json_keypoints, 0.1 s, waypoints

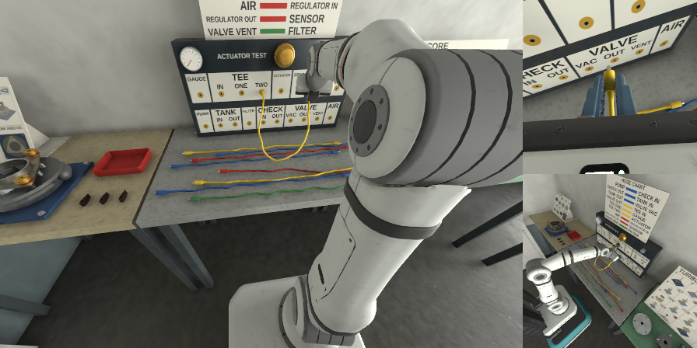R 640 -129 1038, 72 -20 -67, -27 -96 1, 12. Base. Camera 5 139 1278, 72 -10 -69, -14 -99 0
{"arm": {"points": [553.4, -104.2, 1118.1, 643.9, -113.2, 1038.2, 635.3, -144.3, 1038.4]}, "base": [0.0, 0.0, 0.000]}

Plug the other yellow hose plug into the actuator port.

{"arm": {"points": [569.9, -54.9, 1136.6, 659.3, -55.6, 1055.9, 657.0, -75.7, 1056.1]}}
